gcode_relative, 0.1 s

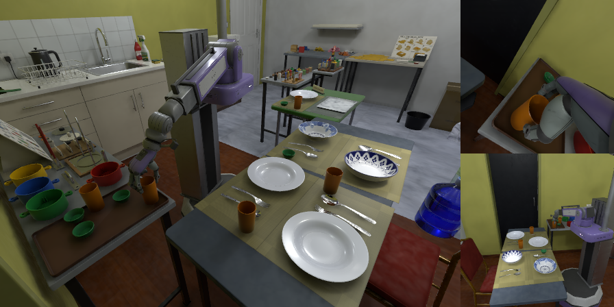R 72 -636 84, 0 0 -100, -23 -97 0, 51, tips 15 13 122, 24 78 123, 6 79 123, -8 31 75, -17 31 67. Base. Camera 647 -1054 609, -41 74 -53, 89 46 -3

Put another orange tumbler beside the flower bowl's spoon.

G91 G1 X-0.1 Y0.3 Z10.8 A0.0 B0.0 C0.0 S35.7
M100 (little) -0.1 -0.4 -1.2
